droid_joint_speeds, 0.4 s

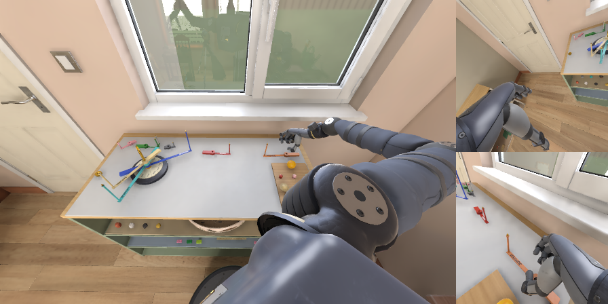R joints 101 119 -120 83 134 -43 -34, 295 -643 75, 17 41 -90, 94 -33 2, 22, tips 17 21 107, 17 72 107, 6 43 74, -10 40 66, -22 38 59. L joints 31 90 6 120 89 -90 30, 414 401 372, 0 0 -100, -100 0 0, 96, tips 15 12 123, 21 -106 124, 4 -106 125, -13 -107 122, -28 -104 102. Torso joints 691. Base. Head -45 46. Camera 107 -57 604, 49 -49 -72, -71 -71 0

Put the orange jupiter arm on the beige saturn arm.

[0.39, -0.03, -0.47, -0.38, 0.20, -0.08, -0.39, 0.77, 0.000, 0.000, 0.000, 0.000, 0.000, 0.000, 0.000, 0.000, 0.000, 0.000, 0.000, 0.000, 0.000, 0.000, 0.000, 0.01, -0.05, 0.02, 0.00, -0.03, -0.05, 0.00, 0.00, 0.000, 0.000, 0.000, 0.000, 0.000, 0.000, 0.000, 0.000, 0.000, 0.000, 0.000, 0.000, 0.000, 0.000, 0.000, 0.000, 0.000, 0.000, 0.000, 0.00, 0.00]
